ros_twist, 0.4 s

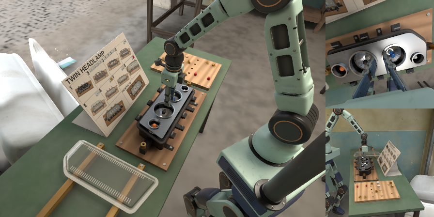R 446 152 99, 0 -1 -100, 55 -83 1, 26. Base. Camera -92 542 765, 56 -37 -74, -49 -87 6

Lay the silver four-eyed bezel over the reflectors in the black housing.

twist: {linear: {x: -0.001, y: 0.001, z: -0.032}, angular: {x: 0.00, y: 0.00, z: 0.00}}
gripper: {position: 0.019}
cmd_vel: {linear: {x: 0.000, y: 0.000}, angular: {z: 0.000}}
